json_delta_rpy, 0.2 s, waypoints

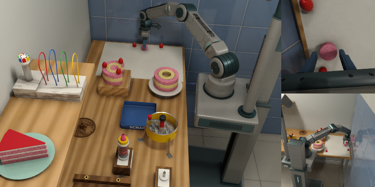R 529 -494 880, 0 0 -100, -9 100 0, 54. Base. Camera 295 1381 2095, 10 -74 -66, -99 -16 3

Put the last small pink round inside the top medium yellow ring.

{"arm": {"position": {"x": 0.1, "y": -0.1, "z": -6.4}}}
